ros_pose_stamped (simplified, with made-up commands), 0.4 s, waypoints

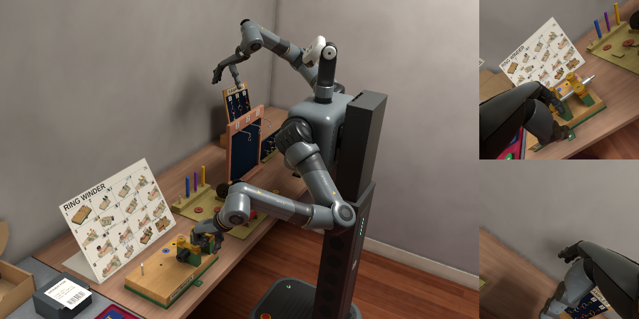R 501 -67 431, 0 0 -100, 100 0 0, 96, tips 17 -13 122, 29 106 123, 6 107 125, -18 107 121. L 168 551 127, 2 0 -100, -100 -4 -2, 13, tips 17 -23 124, 25 -62 123, 6 -44 75, -13 -41 66. Base. Camera -500 1527 1069, 44 -76 -47, -85 -52 4
right_pose: {position: {x: 0.5007, y: -0.0671, z: 0.4314}, orientation: {x: -0.707, y: -0.707, z: 0.000, w: 0.001}}
right_gripper: {position: 0.0960}
right_thumb: {thumb_x: 0.0168, thumb_y: -0.0127, thumb_z: 0.1219}
right_index: {index_x: 0.0291, index_y: 0.1060, index_z: 0.1235}
right_middle: {middle_x: 0.0056, middle_y: 0.1070, middle_z: 0.1246}
right_ring: {ring_x: -0.0180, ring_y: 0.1068, ring_z: 0.1211}
left_pose: {position: {x: 0.1678, y: 0.5510, z: 0.1265}, orientation: {x: -0.720, y: 0.694, z: -0.010, w: 0.006}}
left_gripper: {position: 0.0132}
left_thumb: {thumb_x: 0.0171, thumb_y: -0.0232, thumb_z: 0.1236}
left_index: {index_x: 0.0249, index_y: -0.0619, index_z: 0.1235}
left_middle: {middle_x: 0.0056, middle_y: -0.0440, middle_z: 0.0747}
left_ring: {ring_x: -0.0132, ring_y: -0.0407, ring_z: 0.0663}
base: {forward: 0.0000, left: 0.0000, turn_left: 0.000}

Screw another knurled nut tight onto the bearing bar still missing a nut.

right_pose: {position: {x: 0.5009, y: -0.0684, z: 0.4311}, orientation: {x: -0.707, y: -0.707, z: 0.000, w: 0.000}}
left_pose: {position: {x: 0.2071, y: 0.5522, z: 0.1263}, orientation: {x: -0.722, y: 0.691, z: -0.009, w: 0.005}}
left_gripper: {position: 0.0167}
left_thumb: {thumb_x: 0.0163, thumb_y: -0.0238, thumb_z: 0.1237}
left_index: {index_x: 0.0257, index_y: -0.0695, index_z: 0.1249}
left_middle: {middle_x: 0.0056, middle_y: -0.0434, middle_z: 0.0750}
left_ring: {ring_x: -0.0133, ring_y: -0.0407, ring_z: 0.0664}
base: {forward: -0.0001, left: 0.0000, turn_left: 0.002}
